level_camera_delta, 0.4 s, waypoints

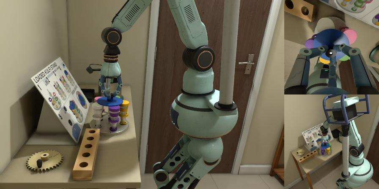R -121 337 938, 0 100 -1, 7 1 100, 20, tips 0 -19 145, 15 5 145, -15 13 145. Base. Camera 1292, 2 33 94, 100 -7 0

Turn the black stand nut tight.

R503499501500523500485t501521488i470500484m517469481 B500500500
